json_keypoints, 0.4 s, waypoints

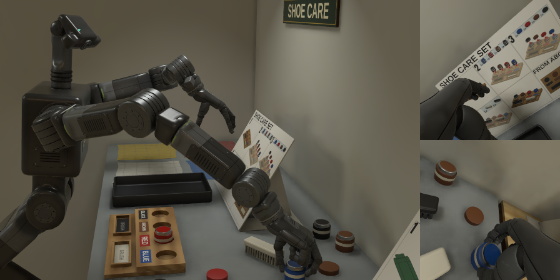R 613 -588 30, 0 -1 -100, 94 -34 0, 40, tips 15 19 124, 24 73 125, 7 74 125, -10 40 60, -21 40 54. L 502 -49 232, 0 0 -100, -100 0 0, 96, tips 15 12 123, 21 -106 124, 4 -106 125, -13 -107 122, -28 -104 102. Base. Camera 274 -1564 602, 14 96 -25, 99 -14 0
{"right": {"points": [612.8, -586.8, 150.2, 585.0, -577.4, 30.1, 641.1, -597.7, 30.3], "thumb": [15.2, 18.8, 124.4], "index": [24.3, 73.0, 125.2], "middle": [6.6, 73.9, 125.3], "ring": [-9.7, 40.2, 59.9], "little": [-21.0, 40.0, 54.0]}, "left": {"points": [501.9, -48.8, 352.3, 443.7, -48.7, 232.3, 559.7, -48.6, 232.2], "thumb": [15.1, 12.0, 123.1], "index": [21.1, -105.7, 124.2], "middle": [4.0, -106.2, 125.3], "ring": [-12.5, -106.9, 121.6], "little": [-28.1, -104.4, 102.2]}, "base": [0.0, 0.0, 0.000]}

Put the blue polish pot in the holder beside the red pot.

{"right": {"points": [606.1, -588.0, 164.7, 585.2, -581.2, 44.6, 627.4, -596.5, 44.7], "thumb": [18.9, 54.8, 112.2], "index": [21.7, 53.7, 120.2], "middle": [6.0, 54.4, 118.9], "ring": [-9.7, 41.3, 57.4], "little": [-20.7, 40.0, 52.3]}, "left": {"points": [501.2, -46.2, 359.1, 443.0, -46.0, 239.2, 559.0, -45.9, 239.0]}, "base": [0.1, 0.0, 0.000]}
